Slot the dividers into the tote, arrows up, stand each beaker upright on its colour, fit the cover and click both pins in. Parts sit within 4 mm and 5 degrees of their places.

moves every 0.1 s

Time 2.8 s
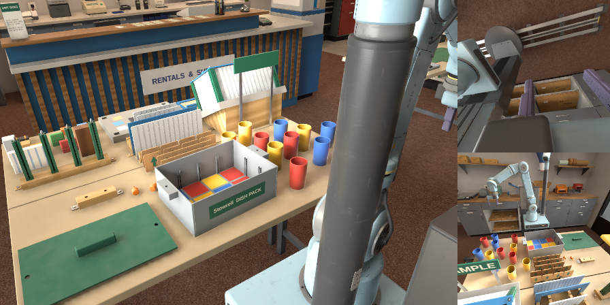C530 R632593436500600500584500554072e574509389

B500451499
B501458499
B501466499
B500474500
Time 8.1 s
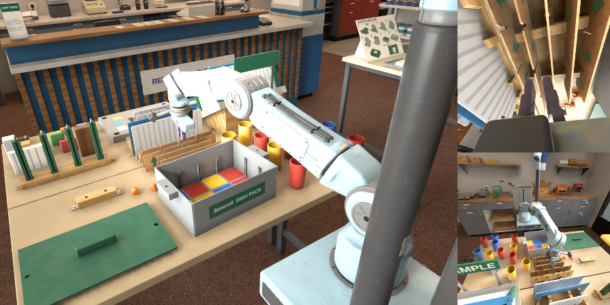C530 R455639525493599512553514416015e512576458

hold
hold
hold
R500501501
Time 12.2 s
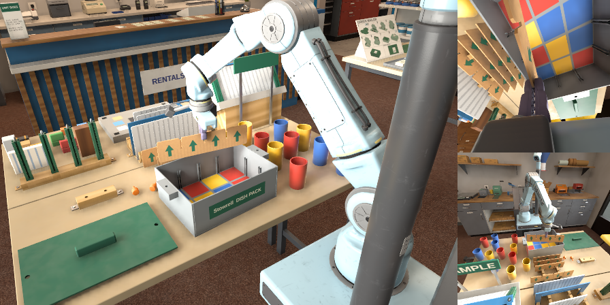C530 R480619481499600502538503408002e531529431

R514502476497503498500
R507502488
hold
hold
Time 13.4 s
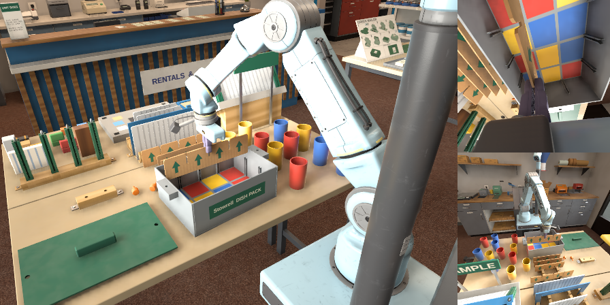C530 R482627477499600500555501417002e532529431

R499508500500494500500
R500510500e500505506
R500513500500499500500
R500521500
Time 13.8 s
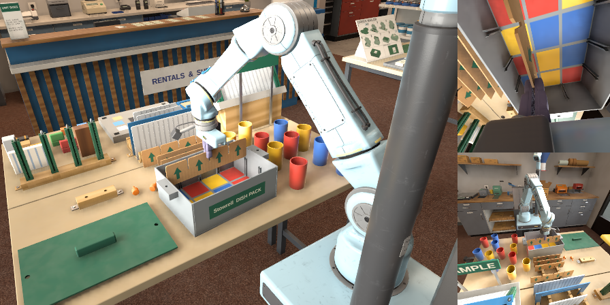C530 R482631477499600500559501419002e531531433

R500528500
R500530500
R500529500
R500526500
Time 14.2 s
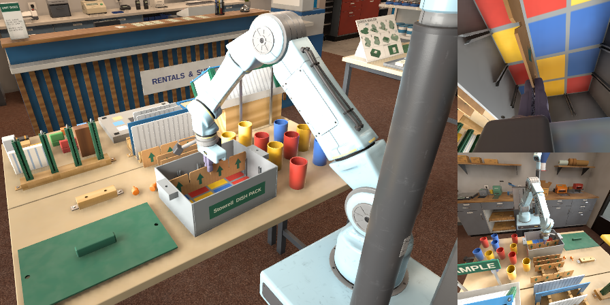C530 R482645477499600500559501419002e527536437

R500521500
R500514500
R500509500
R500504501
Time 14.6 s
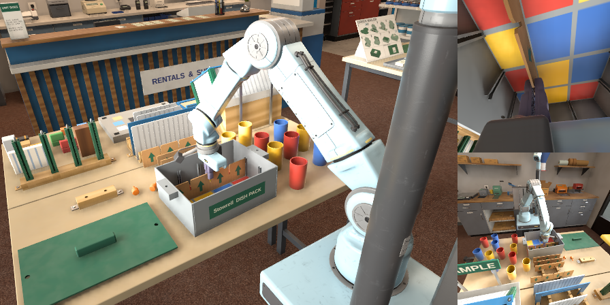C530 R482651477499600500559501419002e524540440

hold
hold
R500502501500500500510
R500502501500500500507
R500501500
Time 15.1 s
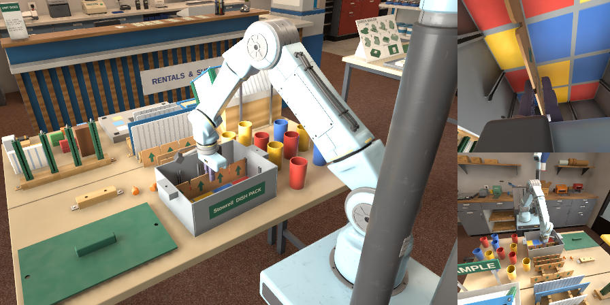C530 R482651477499600500559500419015e524540440

hold
hold
hold
hold
hold
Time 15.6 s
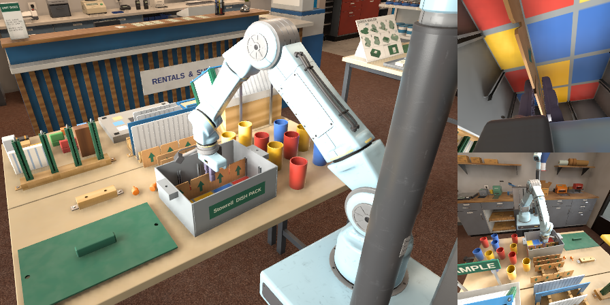C530 R482651477499600500559500419013e524540440

R500493501
R499483501
R499469501502500501500
R498459503503501502500
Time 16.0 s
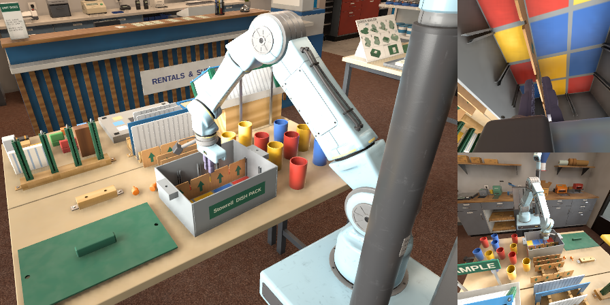C530 R482641477498600502558503419013e527536437

R494459512504501502500
R487467525505501503500e506495499
R480482536505501503500e498509512
R477494544505501503500
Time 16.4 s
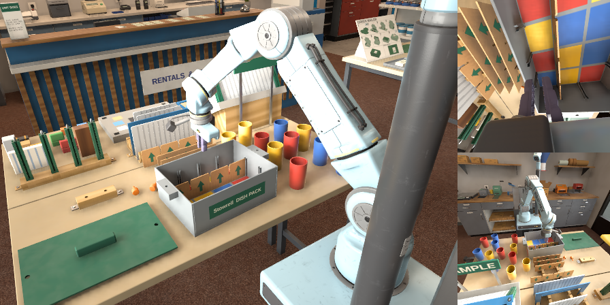C530 R475629490494599509557511418013e529534436

R474501547505501503500
R474501546505501503500
R475500546505501503500
R475501547505501504500
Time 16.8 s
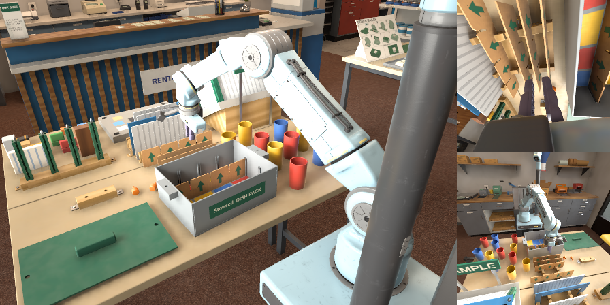C530 R465629507491598515555518418013e522546445

R475501546505501504500
R476503544505500503500
R479513538505500503500
R481525533505501503500
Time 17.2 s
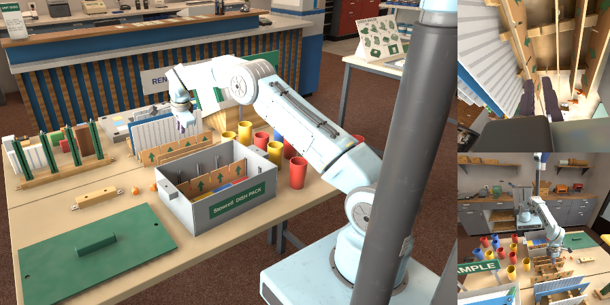C530 R455632526486597522553526419013e515566455

R487526524504501503500
R492521513503500502500
R497510506
R498504502
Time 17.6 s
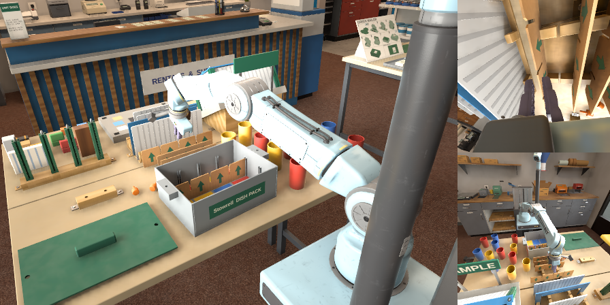C530 R451640533483595526552531420013e512578459

hold
hold
R499507501
R498514503
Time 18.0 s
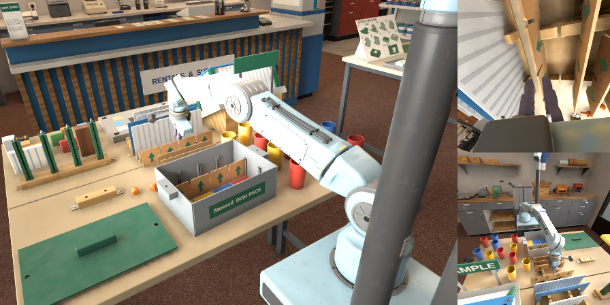C530 R450641533483595526552531420013e512579459

R497519504
R497519505
R498516503
R499512502
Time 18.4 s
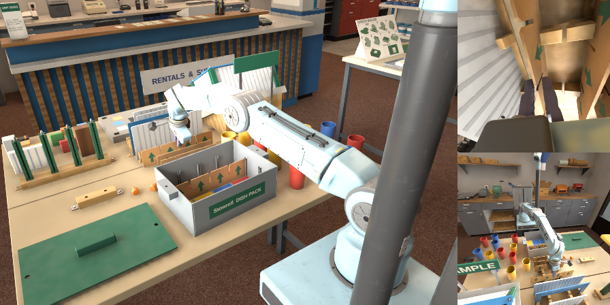C530 R449650535483595526552531420013e510587461

R499506501
hold
R500500500
R500499500500500500487
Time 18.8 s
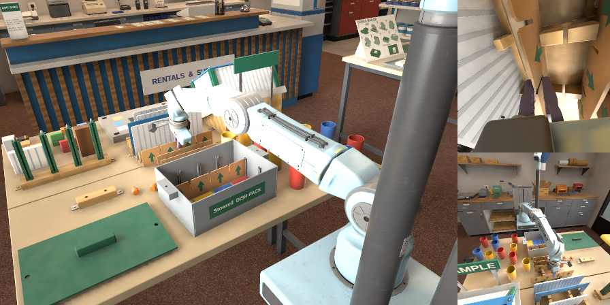C530 R449651535483595526552531420013e510589461

hold
R500500500
hold
hold
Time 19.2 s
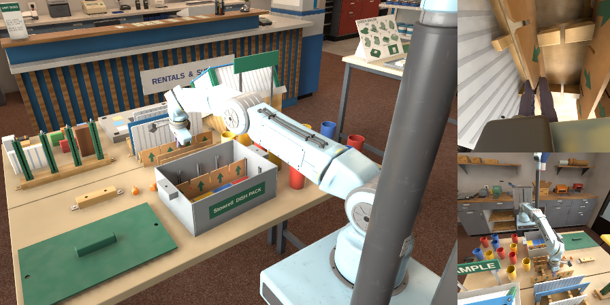C530 R449651534484596525552529420008e510589461

hold
R499499503502500501500
hold
hold
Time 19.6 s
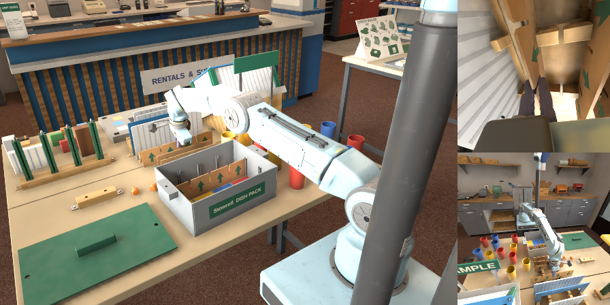C530 R450651534484596524552529419008e510589461

R498494503
R499490502
R500487500
R502488498
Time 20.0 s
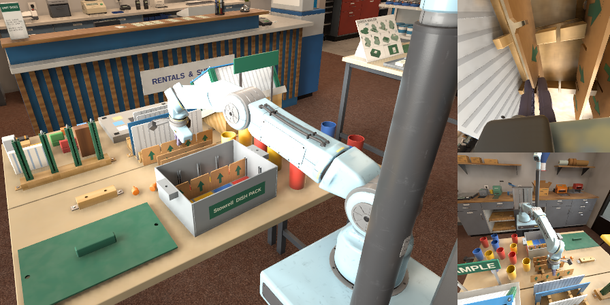C530 R450648533484596525552529420007e511585460

R502489498
R502489497
R502486497
R503478496
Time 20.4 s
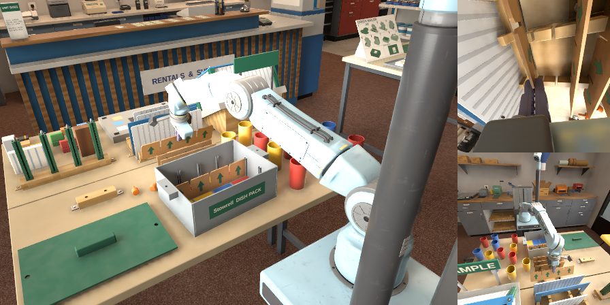C530 R451642531483595526552531420002e512577458

R506469492
R508458488
R510454484e513460487
R512457480499501499500
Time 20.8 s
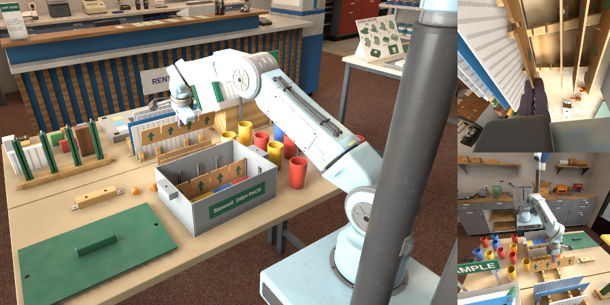C530 R454627526483595527552531420002e516561453

R517468472497502499500
R522480462495503498500
R526493457494504497500
R526501455494504497500
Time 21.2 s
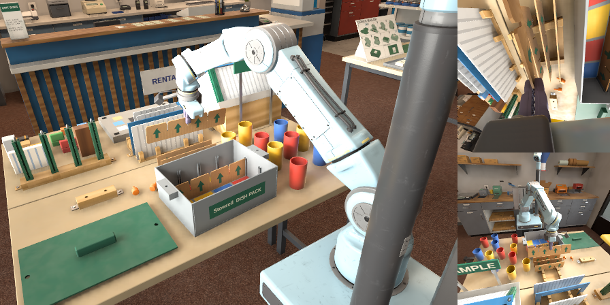C530 R464617512487597522549525417002e524543443

R526504454493504497500
R527503454493504497500
R527503454493504496500
R526503454494504496500e516478479
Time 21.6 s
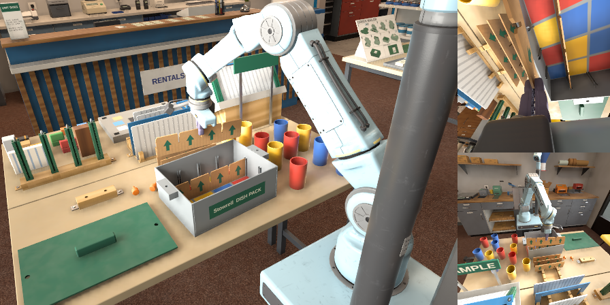C530 R476618491492599513545515412002e531530432

R526504455494504497500
R527504455493504497500
R525503455493504497500
R523503459494504497500
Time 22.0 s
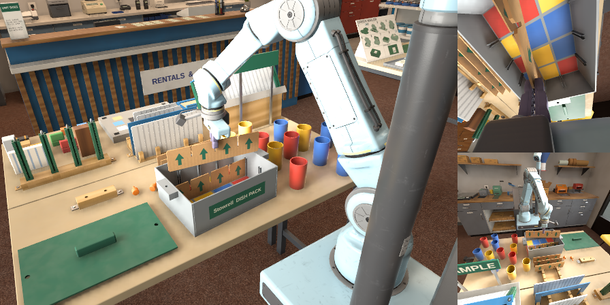C530 R489620469498600504539504408002e538522423

R517502470496503498500
R510501481497501498500
R505501491
hold
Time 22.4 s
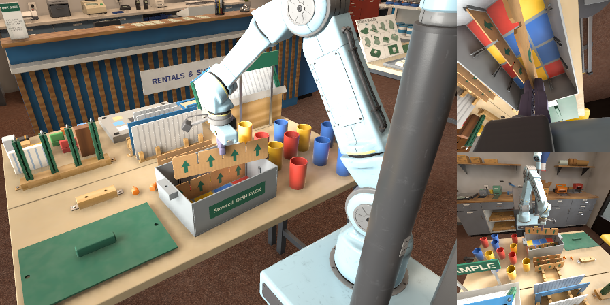C530 R493620462500600500538500407002e541519419

R500500500
hold
R499501500
R499507499
R498512499501498501500
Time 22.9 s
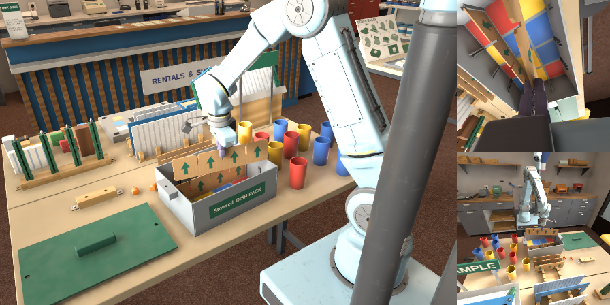C530 R493622462500600500538500407002e540519419

R498513499501494501500
R499511499500490500500
R499509500500488500500
R500507500500487500500
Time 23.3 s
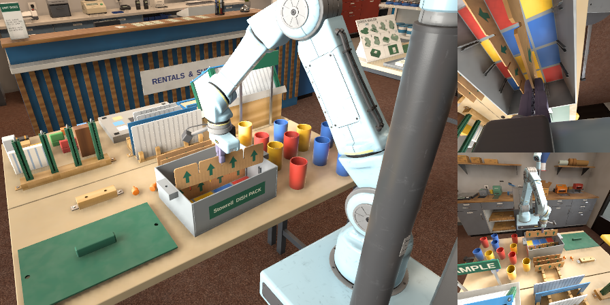C530 R493627462499600501552501414002e539521421

R500506500500490500500
R500508500500494500500
R500511500
R500514500
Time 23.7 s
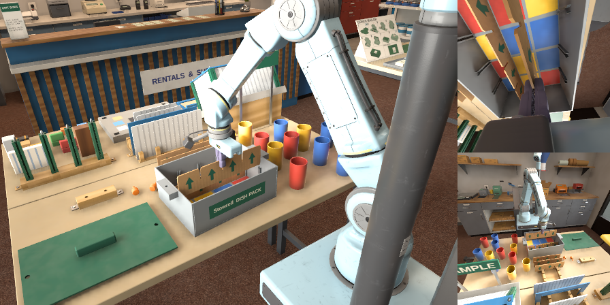C530 R493630462499600501558501419002e538522424

R500521500
R500527500
R500531500
R500529500
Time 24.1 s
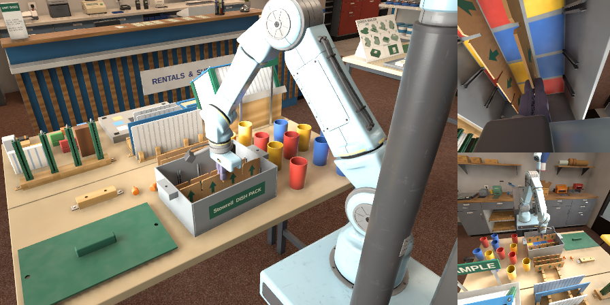C530 R493643462499600500558501419002e533527428

R500525500
R500520500
R500514500
R500509500
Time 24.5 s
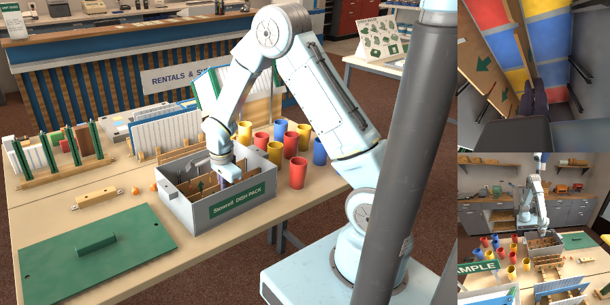C530 R493651462499600501558501419002e528531432

hold
hold
R500502500500500500510
R500502500500500500507
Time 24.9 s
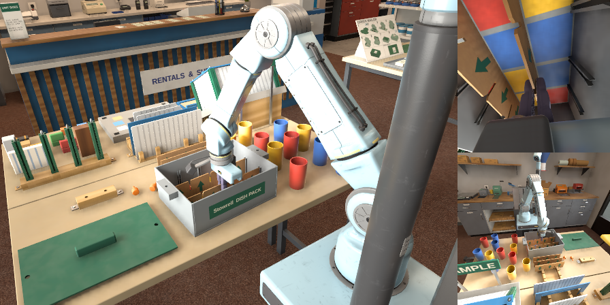C530 R493651462499600501558501419010e528532432

hold
hold
hold
hold
R499492501e506496500
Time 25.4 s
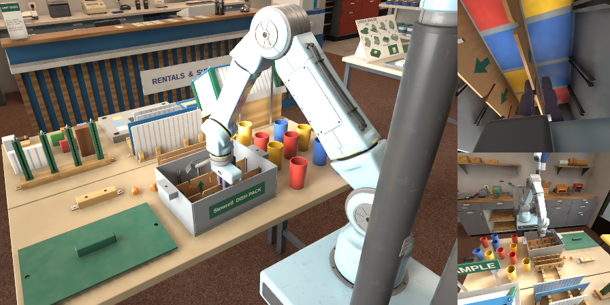C530 R493651462499600500558501419013e528532432

R499482501
R500469501
R499459502
R493458512500501500500
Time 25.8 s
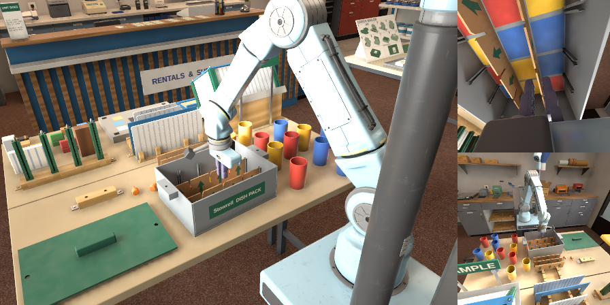C530 R492636463499600501558501419013e534526428

R486466524500501500503
R479482536499501499500
R476494543500501499504
R474501547500501500500
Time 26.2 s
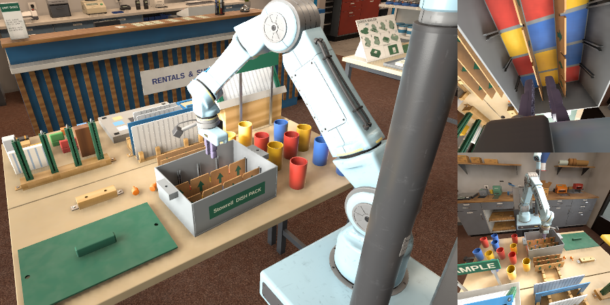C530 R482629479500600500557500418018e532529432

R474501546500501500500
R473501547500502500500
R473503545e484536529
R478514538
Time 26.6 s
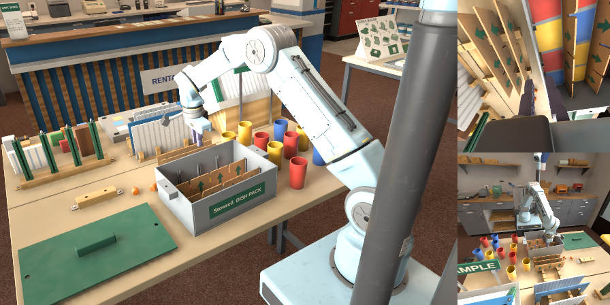C530 R471630498500600500555500417018e524543444

R483525531500501501503
R489526519
R496520508
R499510501501500500500
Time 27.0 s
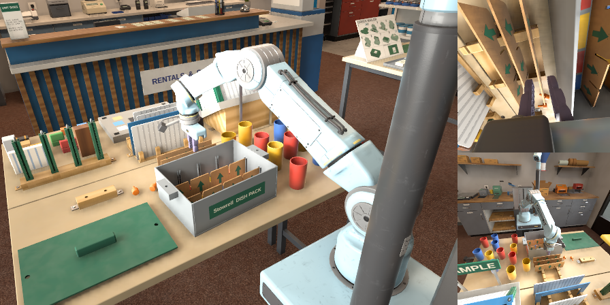C530 R467639505500600499554500416021e519556451

R500504500
hold
hold
hold
hold
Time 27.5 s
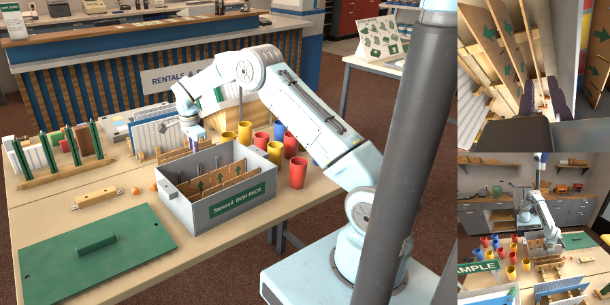C530 R467640505500600500554500416021e519556451

R500506499
R499512498
R499517499
R500518499
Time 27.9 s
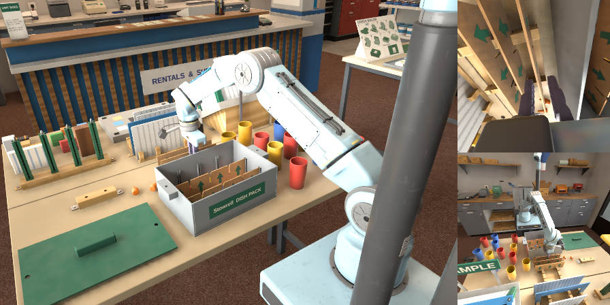C530 R467645505500600500555500416021e518558452

R501515499
R501511498
R501506499
hold
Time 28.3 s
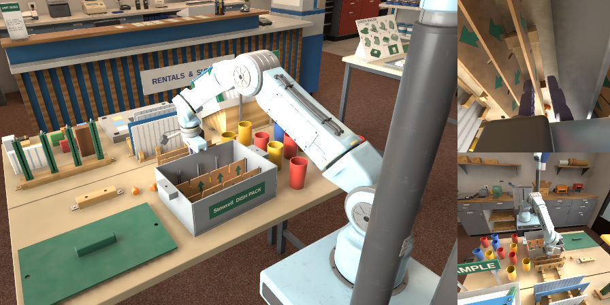C530 R467650504500600500554500416021e517559452

hold
R500499500500500500479
hold
hold
hold
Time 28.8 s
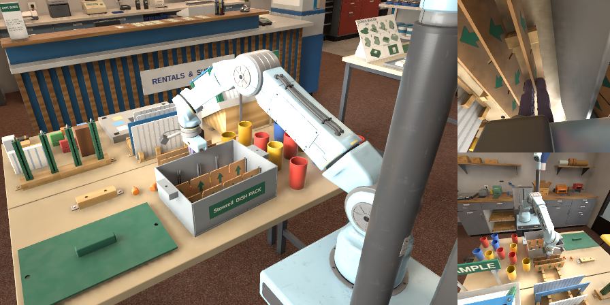C530 R467650504500600500554500416003e517559452

hold
hold
R500493500
R499483500
